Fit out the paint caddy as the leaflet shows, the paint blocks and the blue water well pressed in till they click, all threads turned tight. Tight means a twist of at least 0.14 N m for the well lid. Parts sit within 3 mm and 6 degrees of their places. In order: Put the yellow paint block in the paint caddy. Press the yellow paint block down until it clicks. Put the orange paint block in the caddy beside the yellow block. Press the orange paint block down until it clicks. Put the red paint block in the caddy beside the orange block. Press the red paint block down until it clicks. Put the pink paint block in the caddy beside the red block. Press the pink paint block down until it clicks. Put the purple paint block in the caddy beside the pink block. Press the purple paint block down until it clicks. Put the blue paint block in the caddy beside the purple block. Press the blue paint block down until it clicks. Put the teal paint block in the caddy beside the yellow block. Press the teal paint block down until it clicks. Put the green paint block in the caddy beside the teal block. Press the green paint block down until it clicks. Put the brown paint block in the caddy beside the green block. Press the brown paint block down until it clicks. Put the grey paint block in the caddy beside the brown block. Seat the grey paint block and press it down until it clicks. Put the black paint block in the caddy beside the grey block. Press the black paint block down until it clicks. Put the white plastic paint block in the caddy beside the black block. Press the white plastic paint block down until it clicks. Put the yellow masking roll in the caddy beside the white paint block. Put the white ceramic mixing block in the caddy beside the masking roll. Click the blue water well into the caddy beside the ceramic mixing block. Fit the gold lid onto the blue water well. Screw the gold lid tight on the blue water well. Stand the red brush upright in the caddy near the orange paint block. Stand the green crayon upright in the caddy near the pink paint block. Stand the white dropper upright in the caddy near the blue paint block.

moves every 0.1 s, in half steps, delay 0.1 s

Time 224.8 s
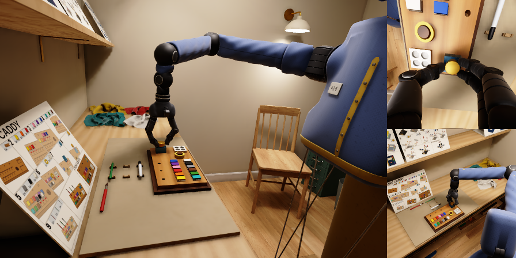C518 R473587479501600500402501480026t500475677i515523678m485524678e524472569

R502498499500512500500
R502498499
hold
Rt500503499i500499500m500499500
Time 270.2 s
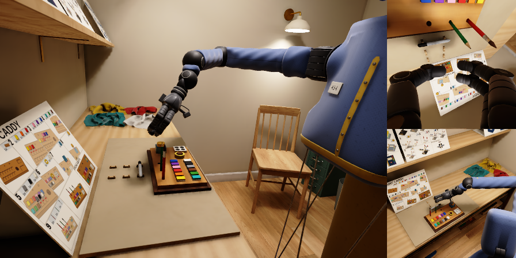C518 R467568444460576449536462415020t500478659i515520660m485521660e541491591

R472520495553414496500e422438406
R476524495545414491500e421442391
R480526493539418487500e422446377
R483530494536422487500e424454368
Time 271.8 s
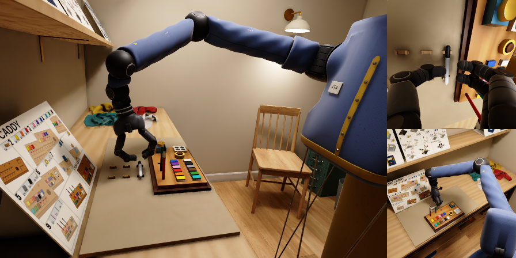C518 R457594445529596505592471526020t500478659i515520660m485521660e503464513

R500508496
R499520494
R500530496
R501532497
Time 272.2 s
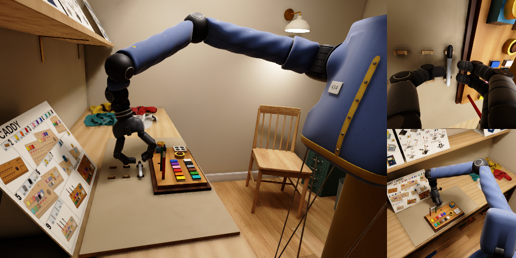C518 R457597445529596505592471526020t500478659i515520660m485521660e502466512

R503528498
R508522498500498500500
R506508499
R504500500500500500500
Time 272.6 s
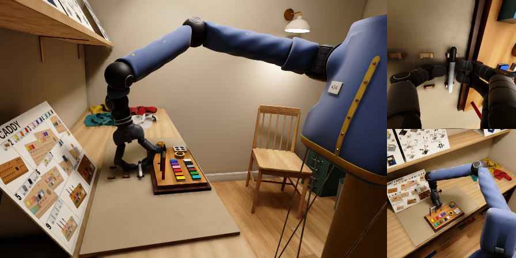C518 R457603445529595505592470527020t500478659i515520660m485521660e501471511

hold
Rt500504500i500496500m500496500
Rt500505500i500495500
Rm500496500
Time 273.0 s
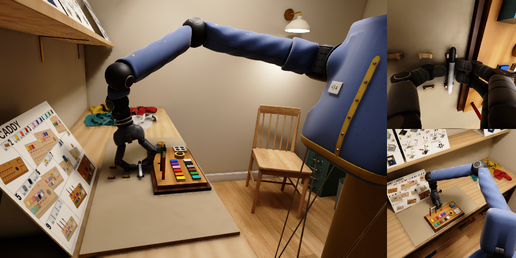C518 R457603445529595505592470527016t500480659i515518660m485519660e501471512

Rt500504500i500495500m500496500
Rt500503500i500495500m500496500
Rt500503500i500495500m500496500
Rt500504500i500500501m500496500
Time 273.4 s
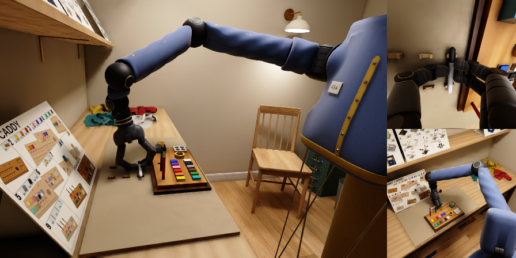C518 R457603445529595505592470527007t500484659i515513660m485514660e501471512

Rt500499500i500501500m500496501
Rt500500499i500499499m500499500
Rt500502498i500496498m500499499
Rt500504498
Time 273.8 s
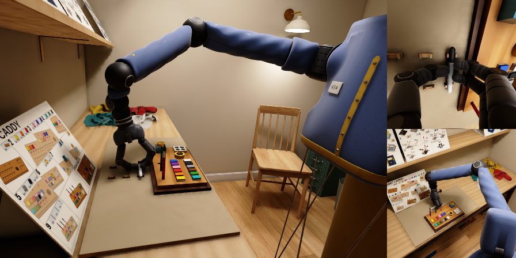C518 R457603445529595505592470527005t500485659i515513660m485512660e501471512

Rm500498499
hold
hold
R502490499
R502482499
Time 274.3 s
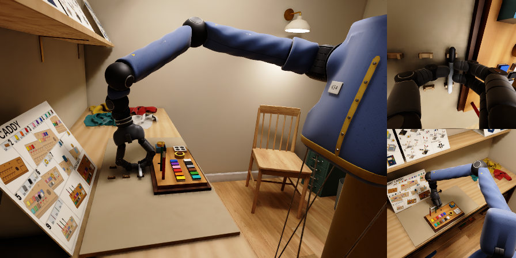C518 R457603445529595505592470526005t500485659i515512660m485512660e501471512

R502478499
R503476498500502500500
R503472498499510503500
R504464500494520506500e511490549
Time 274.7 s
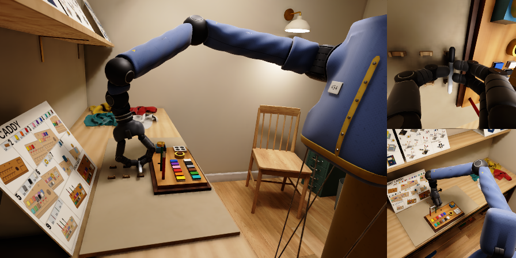C518 R457598445529596504592471525004t500485659i515512660m485512660e502468512

R506460503487538510500e523486590
R508458507483554514500
R510458506478560514500
R509464504474562515500
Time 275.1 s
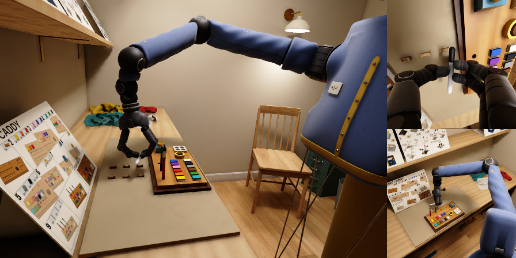C518 R458591445520597488598480498004t500485659i515512660m485512660e507466530

R509470504471564514500
R511474503470566512500e563554641
R514476504465568511500e572562636
R514474504460572511500e580564631
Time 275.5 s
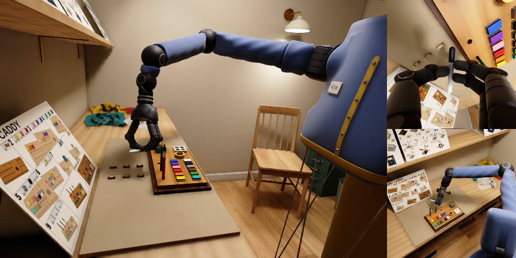C518 R459585445499594465589485457004t500485659i515512660m485512660e518474560

R516478505455578509500
R518476504449584508500
R521480504441586505500e595584607
R522482502437584503500
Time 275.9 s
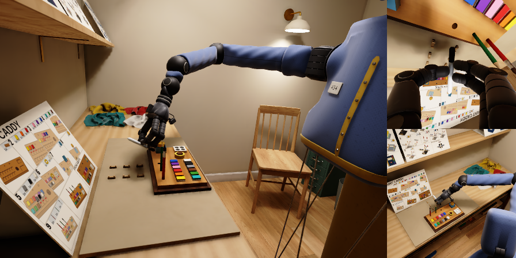C518 R461580446467578447554469422004t500485659i515512660m485512660e534488584

R522486502434582500500
R521484500432580497500
R522490502427576493500t500502499m500497498e550582532
R521492500424572487500e536582514
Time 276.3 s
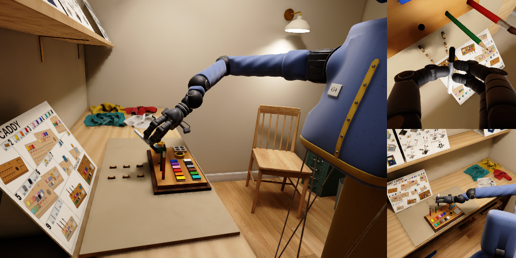C518 R465577446436554445505432427004t500485659i515512660m485512660e548504598

R519494501420568485500e524586502
R519500501420564483500e513594490
R517500502417560478500e509594483
R516500500416552476500e505590476
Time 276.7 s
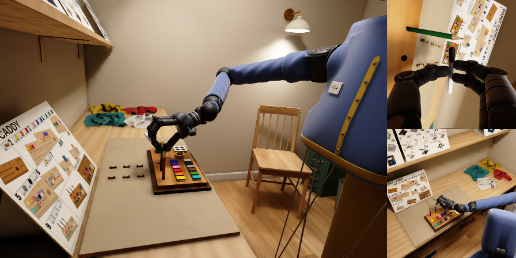C518 R468575447418536457469407481004t500485659i515512660m485512660e552520598

R513502499412548474500e506580478
R513502499411542472500e510570481
R512502500413534471500e517550493
R510504501414526470500e521528504
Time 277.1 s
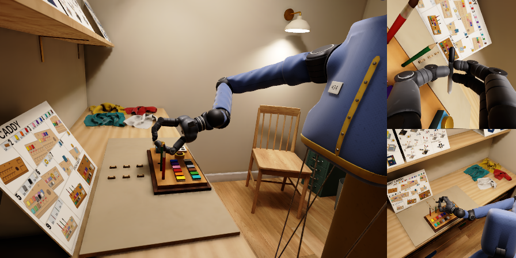C518 R470576448412530464454432556004t500485659i515512660m485512660e554536594

R509506500416520469500e527514515
R507508501419514470500e531504522
R507508501429508476500e530498525
R505508502449502483500
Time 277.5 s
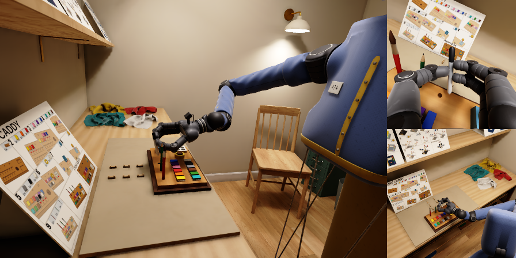C518 R471578448413526457453486587005t500485659i515512660m485512660e559539597

R504506500469500490500
hold
hold
hold
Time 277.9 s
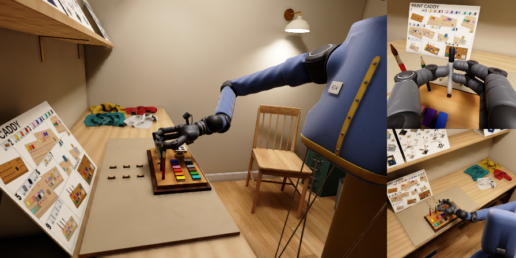C518 R472579448415524454453500588005t500485659i515512660m485512660e561539598

R504508500497498504500
R505516502497500506500
R504516500
R500510496
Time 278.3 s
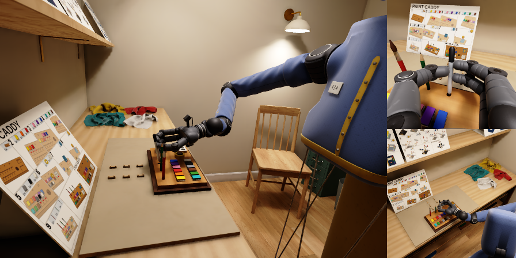C518 R472581448414521453452500588005t500485659i515512660m485512660e562541598

R497504495
R497504495
R502504499497500504500
R508502502496500509500
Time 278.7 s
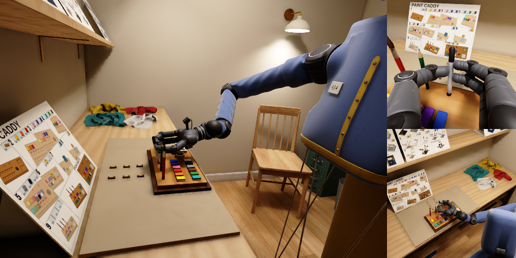C518 R471583448414520453452500588005t500485659i515512660m485512660e562544597

R513502502493500513500
R513500502492500514500
R508500502494500510500
hold
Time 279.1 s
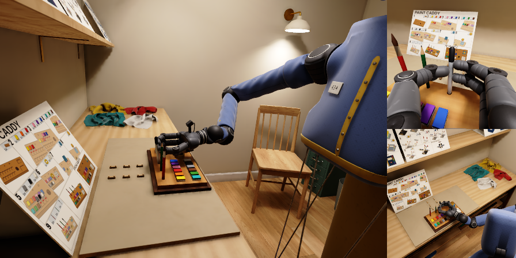C518 R473583449413512452452501588005t500485659i515512660m485512660e564548596

hold
hold
R504500500499500503500
R507504501497500506500
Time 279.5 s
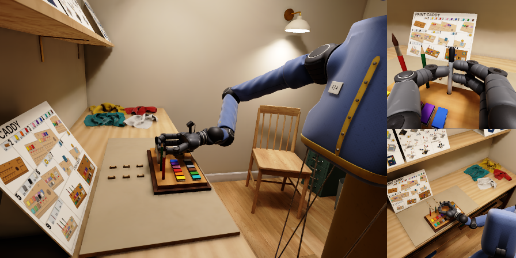C518 R473583449413510452452500588005t500485659i515512660m485512660e565549596

R508512502494500510500
R510516501493500513500e507524492
R510514501495500512500
R507508501496500509500t500502499i500498499
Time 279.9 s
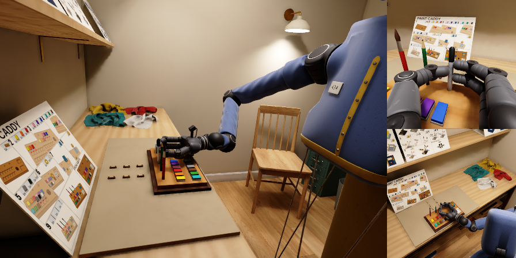C518 R475586450412503452452500588005t500485659i515512660m485512660e566553595

R507502501t500501500i500499500m500499500
R507498501t500499500i500501500m500501500
Rt500498500i500502500m500502500
Rt500496500i500504500m500504500
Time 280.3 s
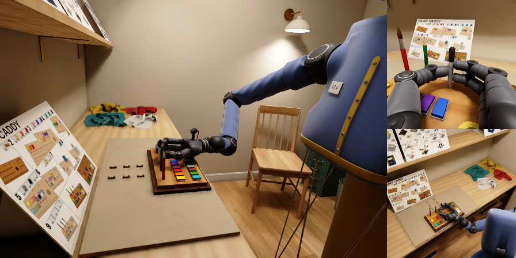C518 R476587450412500452452500588005t500484659i515512660m485512660e567555594

Rt500490500i500511500m500510500
Rt500492500m500509500
Rm500507500
hold
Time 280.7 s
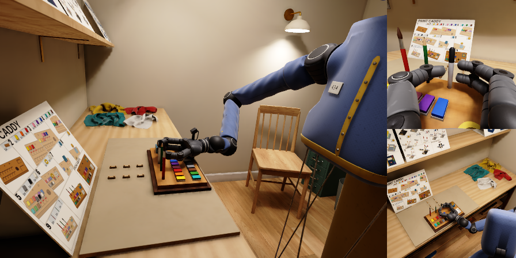C518 R475587450412500452452500588024t500475659i515523660m485522660e567555594

hold
hold
R511494503
R521488509
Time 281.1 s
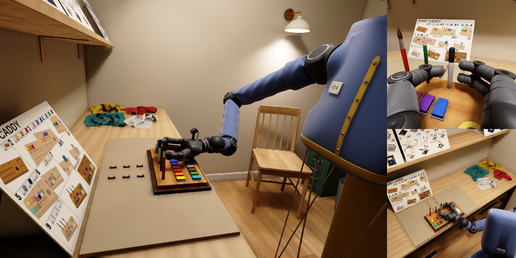C518 R476587450412500452452500588026t500475659i515523660m485523660e567555594

R537474516
R546458520t500497500i500504500m500504500
R538432518t500492500i500508500m500508500e518460531
R525414511e508454527
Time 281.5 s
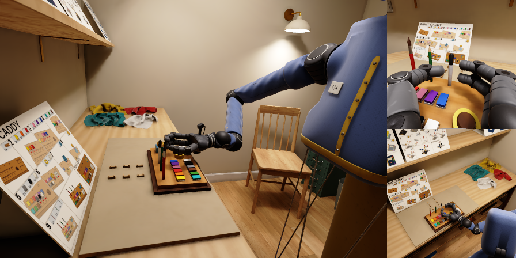C518 R483581454412500452452500588030t500473659i515525660m485525660e571552599

R515410506e505454525
R513420502e505462518
R507442501
R506462499
